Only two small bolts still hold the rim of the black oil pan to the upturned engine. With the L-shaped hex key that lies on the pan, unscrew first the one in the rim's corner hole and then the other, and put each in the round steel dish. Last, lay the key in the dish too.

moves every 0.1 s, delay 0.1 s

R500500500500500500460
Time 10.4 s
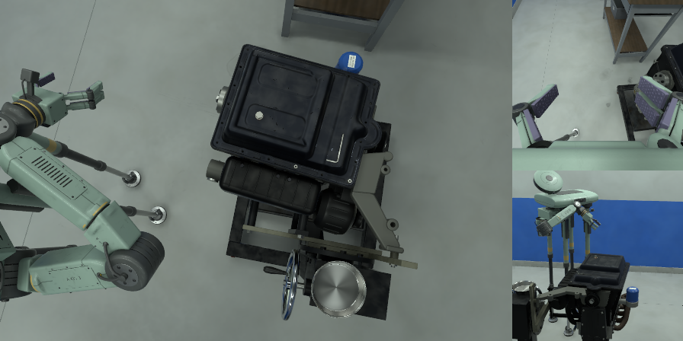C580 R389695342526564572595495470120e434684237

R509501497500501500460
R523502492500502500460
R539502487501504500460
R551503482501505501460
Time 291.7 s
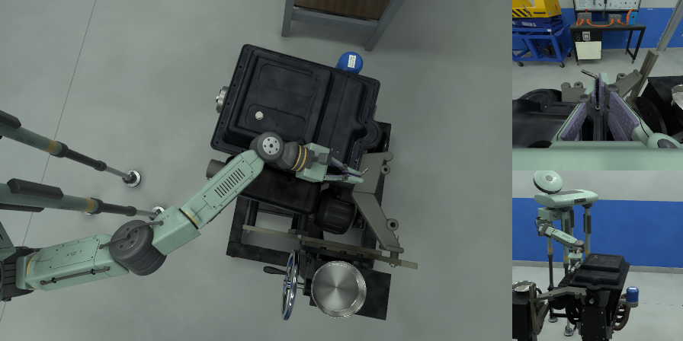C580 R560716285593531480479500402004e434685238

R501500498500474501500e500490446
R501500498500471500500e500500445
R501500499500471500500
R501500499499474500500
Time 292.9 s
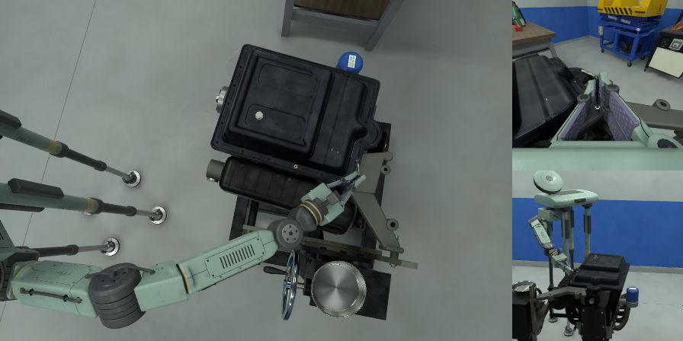C580 R561716284575531559562500421004e431676222

R501499500500487499500
R500497500500491499500
R500494500
R501492501501510500500
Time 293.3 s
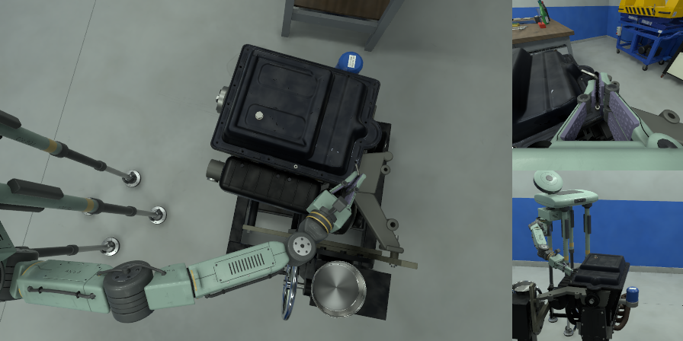C580 R561715284565531569573500432004e433682223

R500494501501524500500
R499498502500532500500
R498501502499534501500e497494495
R498502502499535501500
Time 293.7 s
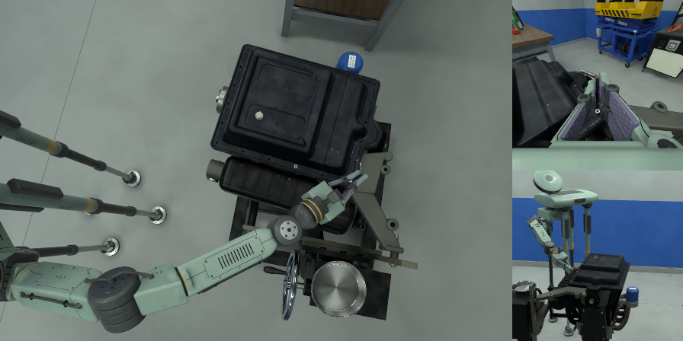C580 R561713284585530543545501411004e430674219

R499499503499536500500
R499498503500540499500e509522550
R499500504500540500500e509538560
R499503501500528500500e506535549
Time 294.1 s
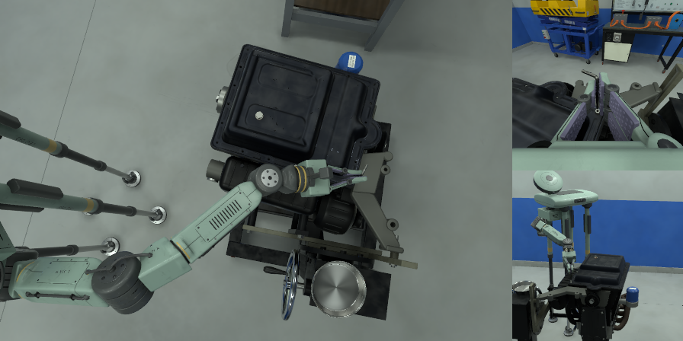C580 R561713286595531493493501400004e434683237

R499503499499515500500
hold
R500500501500502500500
hold
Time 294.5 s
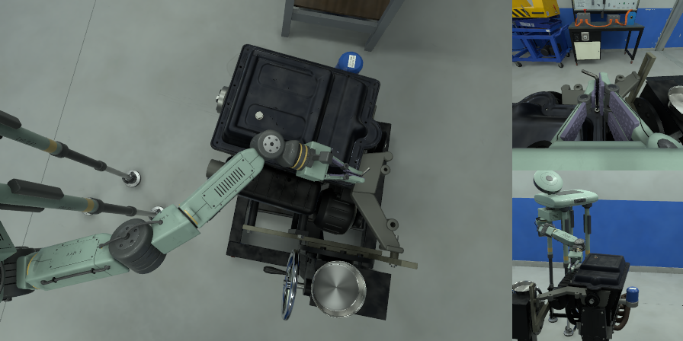C580 R560713285592531474473500404004e434688245

hold
R500502499
R500504500
R500504500
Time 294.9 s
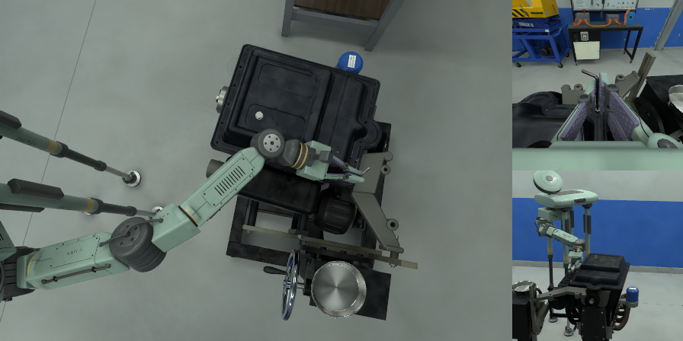C580 R560714286591531474472500404004e434689245

R500503500
R500503500500499500500
R500503500500497500500
R500502500500493500500
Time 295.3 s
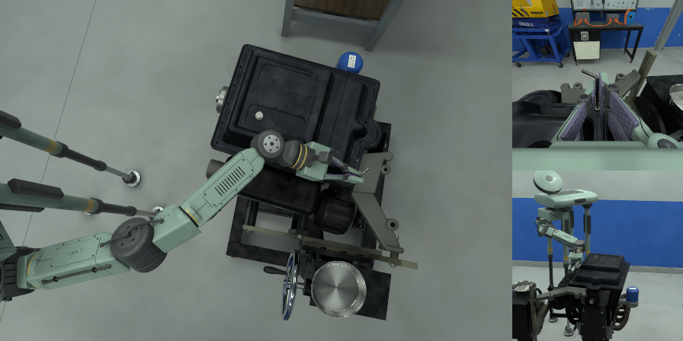C580 R560716286592531475473500404004e434688244

R500500499500488500500
R500500499500481500500
R501500498500475500500
R501500498500472500500e498496447
